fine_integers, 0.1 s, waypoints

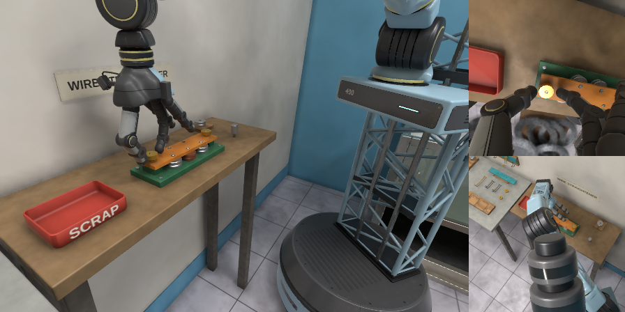R 788 49 72, -3 -3 -100, -65 -76 4, 36, tips 0 -31 176, 30 125 157, 0 28 178, -30 124 158. Camera 785 585 307, -31 -85 -43, -95 32 4
78843,4870,7154,29157,-10678,-285,3590,0,-3094,17606,3034,12458,15688,0,2826,17817,-3034,12363,15803

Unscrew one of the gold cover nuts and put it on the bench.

78837,4793,6943,26294,-16503,-387,2543,0,-2496,17606,3034,12548,15643,0,2311,17817,-3034,12474,15696
